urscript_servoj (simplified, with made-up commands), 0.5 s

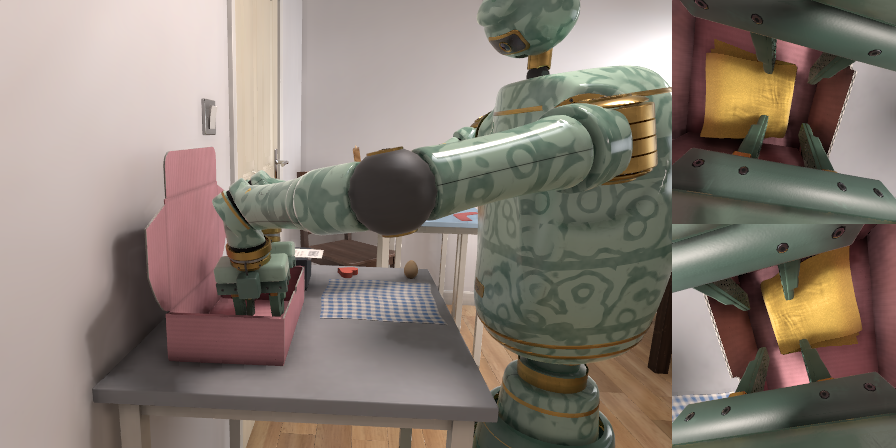R joints 70 -7 -55 51 91 -112 -7, 556 59 45, -8 21 -97, 100 1 -8, 44. L joints 88 30 -93 78 119 -88 -17, 549 134 47, -8 -21 -97, -100 -1 8, 44. Torso joints 287. Base. Camera 397 861 369, 4 -98 -20, -100 -5 2
right: servoj([1.2298, -0.1306, -0.9520, 0.8867, 1.5913, -1.9515, -0.1218])
right: rq_move(154)
left: servoj([1.5337, 0.5199, -1.6221, 1.3558, 2.0852, -1.5293, -0.3036])
left: rq_move(153)
set_torso([0.287])
set_base([0.000, 0.000, 0.0000])

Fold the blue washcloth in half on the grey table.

right: servoj([1.3018, -0.0716, -0.9293, 1.0495, 1.7880, -2.1675, 0.0951])
left: servoj([1.6400, 0.5400, -1.6065, 1.4135, 2.1933, -1.6350, -0.2179])
set_base([0.000, 0.000, -0.0001])
